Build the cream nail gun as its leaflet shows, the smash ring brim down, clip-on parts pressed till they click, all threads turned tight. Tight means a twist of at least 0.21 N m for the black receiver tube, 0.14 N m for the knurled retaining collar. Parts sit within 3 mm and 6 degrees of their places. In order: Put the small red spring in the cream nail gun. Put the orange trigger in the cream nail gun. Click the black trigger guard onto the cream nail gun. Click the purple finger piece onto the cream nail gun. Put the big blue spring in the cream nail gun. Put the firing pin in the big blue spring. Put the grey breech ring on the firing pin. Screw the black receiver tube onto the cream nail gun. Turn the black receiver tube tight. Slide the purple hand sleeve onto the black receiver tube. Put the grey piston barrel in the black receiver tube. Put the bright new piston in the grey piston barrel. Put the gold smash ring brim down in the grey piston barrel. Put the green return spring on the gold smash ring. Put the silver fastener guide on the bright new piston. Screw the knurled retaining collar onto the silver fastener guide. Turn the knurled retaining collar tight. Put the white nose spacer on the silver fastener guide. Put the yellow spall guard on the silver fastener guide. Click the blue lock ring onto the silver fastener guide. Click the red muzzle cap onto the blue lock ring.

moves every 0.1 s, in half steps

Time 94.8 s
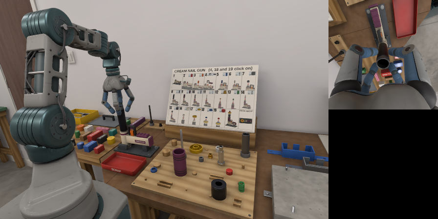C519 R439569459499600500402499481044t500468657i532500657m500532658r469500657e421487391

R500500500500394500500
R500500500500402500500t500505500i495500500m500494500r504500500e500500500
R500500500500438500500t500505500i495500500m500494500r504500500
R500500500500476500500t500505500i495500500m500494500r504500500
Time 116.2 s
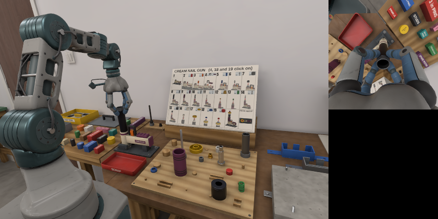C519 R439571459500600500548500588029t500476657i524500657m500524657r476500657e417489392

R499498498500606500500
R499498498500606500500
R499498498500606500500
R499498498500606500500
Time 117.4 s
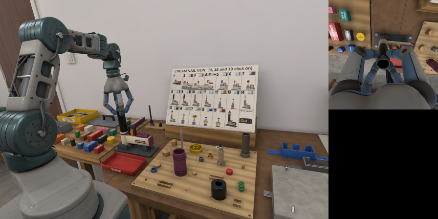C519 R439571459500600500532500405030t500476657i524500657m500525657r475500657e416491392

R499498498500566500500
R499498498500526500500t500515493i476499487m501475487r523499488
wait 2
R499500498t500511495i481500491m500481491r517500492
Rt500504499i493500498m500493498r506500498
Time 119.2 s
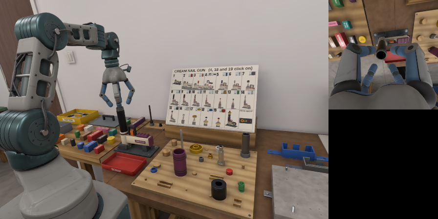C519 R441560457500600500524500403057t500461657i539500657m500538657r462500657e416489390

R536468464500462500500
R551474451500462500500e507492471
R559484443498464501500
R563494440498464501500
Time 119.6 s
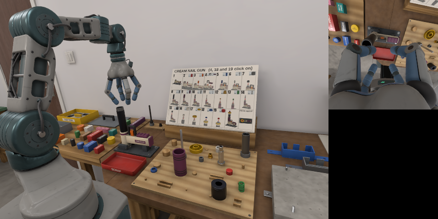C519 R452555447500600500550500413058t500461657i539500657m500538657r462500657e418487384

R564504438500462500500
R564510438500462500500
R562514438498462499500
R563518440498464499500
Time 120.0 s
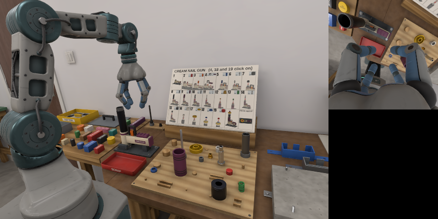C519 R465557434500600500572500430058t500461657i539500657m500538657r462500657e420485378

R561522441500462500500
R561522441500462500500
R561524441499462498500
R561526443498464499500
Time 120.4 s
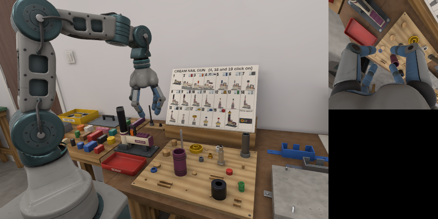C519 R478562421500600500588500453058t500461657i539500657m500538657r462500657e423484375

R561526441498464501500
R561526441500462500500
R561530443499462498500
R558532444499462498500
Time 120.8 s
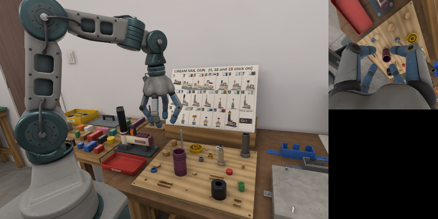C519 R491569409500600500598500478058t500461657i539500657m500538657r462500657e429484375

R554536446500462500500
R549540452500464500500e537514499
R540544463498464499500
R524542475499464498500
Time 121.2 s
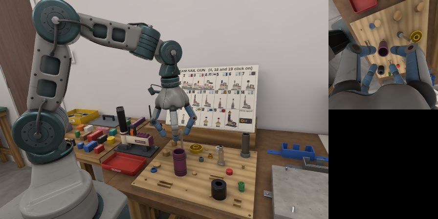C519 R500577399500600500600500506058t500461657i539500657m500538657r462500657e437486376

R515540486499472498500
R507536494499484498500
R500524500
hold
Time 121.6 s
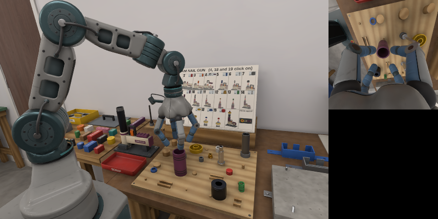C519 R502584398500600500599500516058t500461657i539500657m500538657r462500657e440488376

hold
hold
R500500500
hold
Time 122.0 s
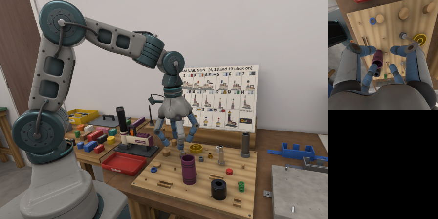C519 R502584398501600500599499516058t500461657i539500657m500538657r462500657e440488376

hold
R501500496500484500500
R504500493500468500500
R506500490500462500500
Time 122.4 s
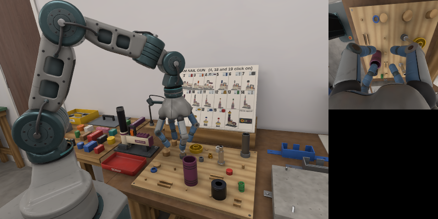C519 R502584397501600500595499530058t500461657i539500657m500538657r462500657e440488376

R506500490500462500500
R506500490500462500500
R506500490498462501500
R504500493498462501500
